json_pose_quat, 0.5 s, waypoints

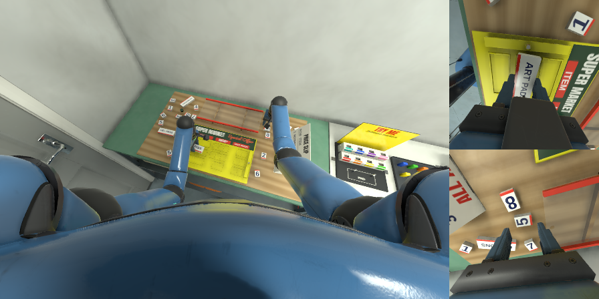R 666 -263 888, 17 -6 -98, 33 94 0, 54. L 493 190 890, 1 1 -100, 94 -34 0, 39. Base. Camera 93 1 1668, 44 1 -90, 3 -100 0
{"right": {"position": [0.666, -0.263, 0.888], "rotation": [0.087, 0.167, 0.982, -0.016], "gripper": 0.054}, "left": {"position": [0.493, 0.190, 0.890], "rotation": [0.001, -0.818, -0.575, -0.004], "gripper": 0.039}, "base": [0.000, 0.000, 0.000]}

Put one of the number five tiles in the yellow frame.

{"left": {"position": [0.490, 0.177, 0.872], "rotation": [0.000, -0.792, -0.610, -0.003], "gripper": 0.030}}
